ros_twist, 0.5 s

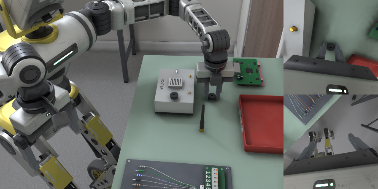R 301 -221 213, 0 0 -100, 0 -100 0, 110. L 440 296 16, 0 0 -100, 85 53 0, 26. Base. Camera 733 -459 725, -46 60 -66, 82 56 -7

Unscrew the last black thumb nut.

right_twist: {linear: {x: 0.000, y: 0.000, z: 0.000}, angular: {x: 0.00, y: 0.00, z: 0.00}}
right_gripper: {position: 0.110}
left_twist: {linear: {x: -0.002, y: 0.000, z: 0.021}, angular: {x: 0.00, y: 0.00, z: -0.27}}
left_gripper: {position: 0.038}
cmd_vel: {linear: {x: 0.000, y: 0.000}, angular: {z: 0.000}}
